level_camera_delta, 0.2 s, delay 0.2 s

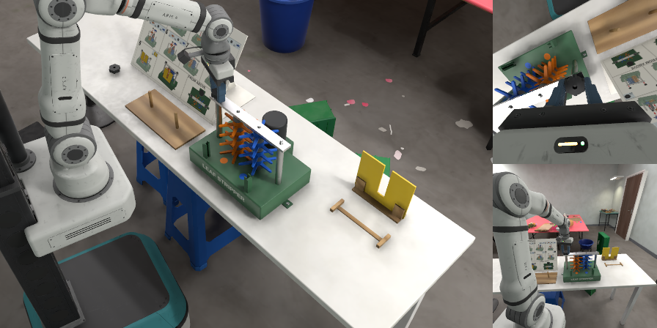R -67 1024 1154, 0 100 0, -42 0 91, 35. Base. Camera 1252, 1 75 66, 100 -1 0

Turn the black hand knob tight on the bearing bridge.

R501500500500611500490 B500500500
